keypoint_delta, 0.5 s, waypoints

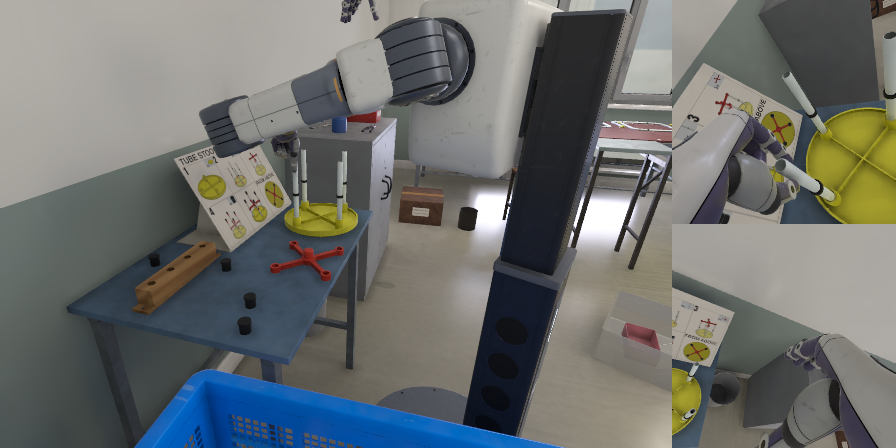R 69 -100 1303, 0 100 0, -78 0 63, 96, tips 15 -12 123, 21 106 124, 4 106 125, -13 107 122, -28 104 102. L -127 318 1149, 10 99 6, 27 3 -96, 7, tips 13 -31 125, 17 -61 126, 6 -45 63, -10 -43 56, -22 -42 51. Base. Camera 1273, 0 41 91, 100 -1 0

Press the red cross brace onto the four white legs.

R500500500 L500500500504501485496500514t502510500i498488500m500501511r500504509l501504507 B500500500
